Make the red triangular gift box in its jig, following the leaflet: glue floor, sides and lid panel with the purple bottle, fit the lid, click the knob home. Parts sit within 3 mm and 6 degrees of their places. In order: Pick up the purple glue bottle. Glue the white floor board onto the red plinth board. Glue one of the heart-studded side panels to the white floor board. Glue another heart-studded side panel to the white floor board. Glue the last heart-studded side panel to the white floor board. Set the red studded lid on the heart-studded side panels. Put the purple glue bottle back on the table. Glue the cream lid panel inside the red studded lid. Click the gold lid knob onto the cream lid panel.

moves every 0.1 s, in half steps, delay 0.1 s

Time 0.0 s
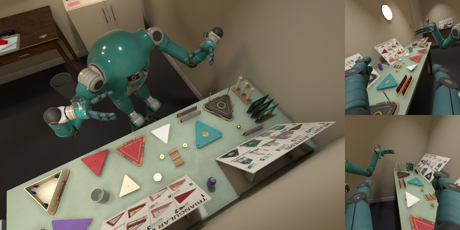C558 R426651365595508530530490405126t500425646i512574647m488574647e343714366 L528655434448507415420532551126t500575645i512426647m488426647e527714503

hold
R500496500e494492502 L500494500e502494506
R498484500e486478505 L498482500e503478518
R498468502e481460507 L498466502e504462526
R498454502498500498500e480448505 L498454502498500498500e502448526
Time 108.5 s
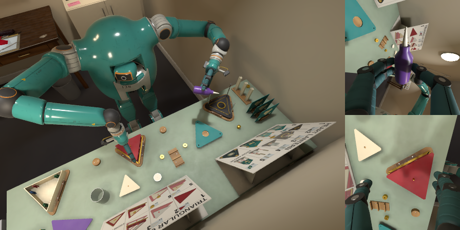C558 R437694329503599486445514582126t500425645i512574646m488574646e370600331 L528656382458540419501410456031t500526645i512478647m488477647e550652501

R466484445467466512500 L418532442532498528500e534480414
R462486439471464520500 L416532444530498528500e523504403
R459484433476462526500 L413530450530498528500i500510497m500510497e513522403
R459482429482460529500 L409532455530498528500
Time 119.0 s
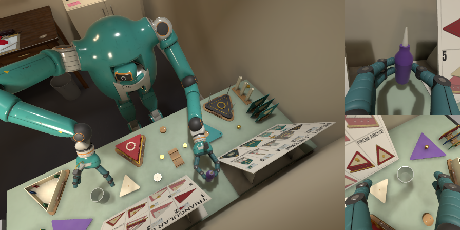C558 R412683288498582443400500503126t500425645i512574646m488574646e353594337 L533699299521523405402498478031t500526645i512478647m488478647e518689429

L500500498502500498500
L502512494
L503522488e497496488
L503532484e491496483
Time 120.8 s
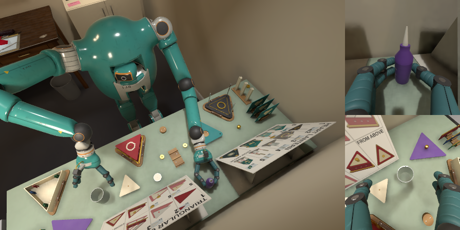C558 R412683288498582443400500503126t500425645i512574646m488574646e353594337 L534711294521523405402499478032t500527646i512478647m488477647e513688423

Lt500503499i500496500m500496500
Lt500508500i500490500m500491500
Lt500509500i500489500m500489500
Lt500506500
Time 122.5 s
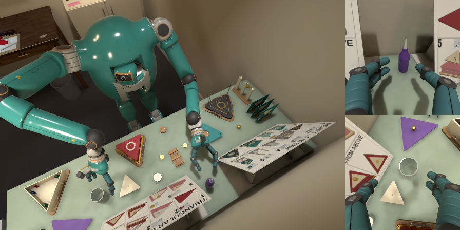C558 R418688288485588454417514554105t500437646i512560647m488559647e365598332 L532701312523525406403499476056t500537646i512465647m488464647e519694440

R520518497507552484500t500506501i500496501m500495501 L534470581525488512500
R518516497509552483500t500500501i500499500m500499500e528514494 L542470585527486512500
R518516497509550483500t500504500i500495500m500496500 L546472587529484512500
R520514499507550482500t500499499i500500499m500502499 L550472586531484512500e552464528
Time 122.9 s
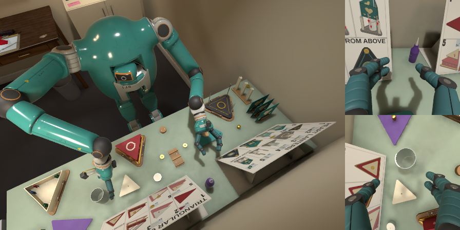C558 R423691288481592467445518582098t500442646i512557647m488556647e372602330 L539694329527542414405496468056t500537646i512464647m488464647e529691450

R520518499507550482500i500501500 L550474586533484514500e552460524
R518516497507550482500 L552470586531484514500e547458521
R518514497507550482500m500501500 L550468586531484512500e543458519
R518516497509550485500 L548472584531484512500e539458515
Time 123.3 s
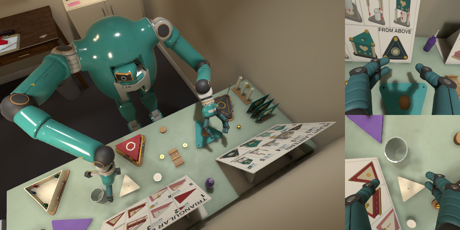C558 R427695288482596479482518597099t500441645i512557647m488557646e377606329 L549689348531563429410496457056t500537646i512464647m488464647e539683456

R518516497509550485500 L547476577529484512500e535460513
R518514497507550482500 L541478567525486512500
R516518499507552482500 L532482554521490510500
R518516499507550482500 L520488529512494505500
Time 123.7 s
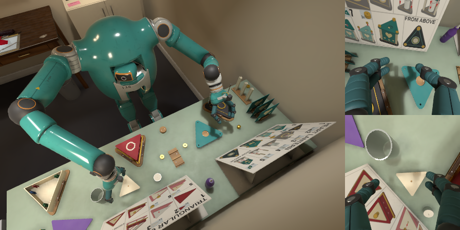C558 R431698288488599491521512597100t500441645i512558647m488558646e379610328 L559684365532579447415499447056t500537646i512464647m488464647e546675460

R516516497507546484500e504514498
R514512497507540486500
R512510499507530490500
R506506500502516494500
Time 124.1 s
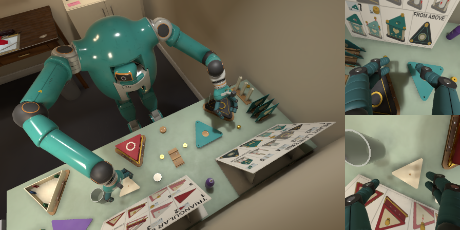C558 R435701287497600498554503584100t500441645i512558647m488558646e380614328 L561683369532582452417500445056t500537646i512464647m488464647e548673460

R502502500500506498500 L500500500
hold
hold
R502518502
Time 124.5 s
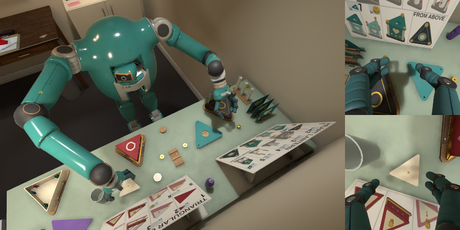C558 R436702287500600500561500579100t500441645i512558647m488558646e380615328 L561683369532582452417500445056t500537646i512464647m488464647e548673460

R504534504
R504544506
R504544506
R504540504
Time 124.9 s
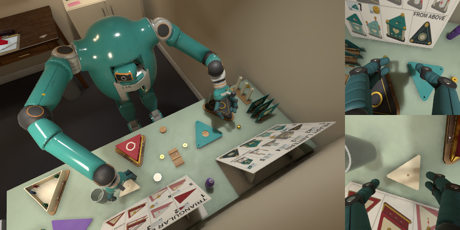C558 R436708288500600500560500580100t500441645i512558647m488558646e381618327 L561683369532582452417500445056t500537646i512464647m488464647e548673460

R504530502e510512501
R500520500
R500510500
hold
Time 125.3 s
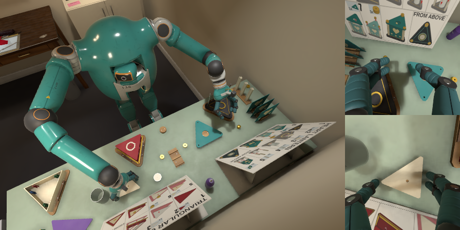C558 R437715289500600500560500580100t500441645i512558647m488558646e383622327 L561683369532582452417500445056t500537646i512464647m488464647e548673460

hold
Rt500505500i500496500m500495500
Rt500506500m500494500
R500500500i500496500m500494500
Ri500495500m500494500
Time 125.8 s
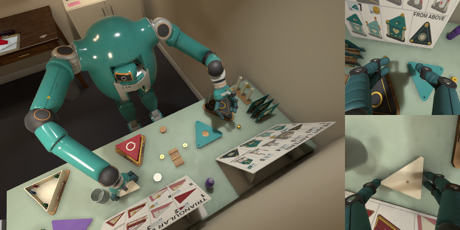C558 R437715289500600500560500580093t500445645i512555647m488554646e383622327 L561683369532582452417500445056t500537646i512464647m488464647e548673460

Rm500494500
Rt500502500i500495500m500494500
Rt500498500i500495500m500500501
Ri500495500
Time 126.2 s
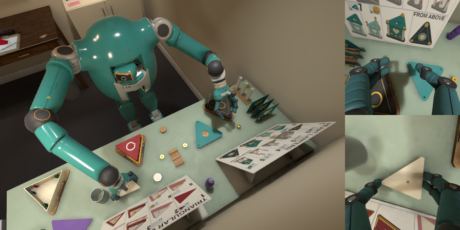C558 R437715289500600500560500580086t500446645i512550647m488549646e383622327 L561683369532582452417500445056t500537646i512464647m488464647e548673460

Rt500501500i500501500m500499500
Rt500506501i500499500m500496500
hold
Rt500505500
